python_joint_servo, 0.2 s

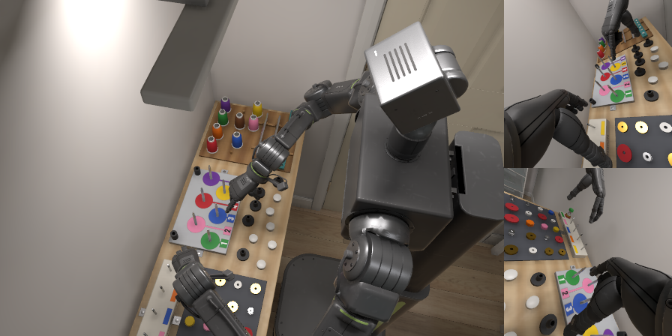R joints 28 38 -62 128 22 -72 35, 381 -42 166, 0 0 -100, 79 62 0, 61, tips 13 -11 103, 13 89 104, 5 36 62, -8 34 56, -18 32 50. L joints 17 47 -26 115 63 -69 -19, 452 189 196, 0 0 -100, -57 82 0, 81, tips 13 10 103, 18 -89 104, 3 -89 105, -11 -90 102, -24 -88 86. Torso joints 819. Base. Camera 236 504 1201, 12 -54 -83, -98 -21 0
right.servo_j([0.481, 0.667, -1.075, 2.238, 0.393, -1.256, 0.604])
right.gripper.move(0.061)
right.move_thumb(0.013, -0.011, 0.103)
right.move_index(0.013, 0.089, 0.104)
right.move_middle(0.005, 0.036, 0.062)
right.move_ring(-0.008, 0.034, 0.056)
right.move_little(-0.018, 0.032, 0.050)
left.servo_j([0.305, 0.822, -0.446, 2.008, 1.106, -1.209, -0.335])
left.gripper.move(0.081)
left.move_thumb(0.013, 0.010, 0.103)
left.move_index(0.018, -0.089, 0.104)
left.move_middle(0.003, -0.089, 0.105)
left.move_ring(-0.011, -0.090, 0.102)
left.move_little(-0.024, -0.088, 0.086)
torso.move(0.819)
base.move(0.000, 0.000, 0.000)

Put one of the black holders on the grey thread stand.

right.servo_j([0.474, 0.650, -1.086, 2.222, 0.372, -1.251, 0.607])
right.gripper.move(0.058)
right.move_thumb(0.013, -0.007, 0.104)
right.move_index(0.013, 0.086, 0.105)
right.move_middle(0.005, 0.037, 0.063)
right.move_ring(-0.009, 0.034, 0.056)
right.move_little(-0.017, 0.032, 0.050)
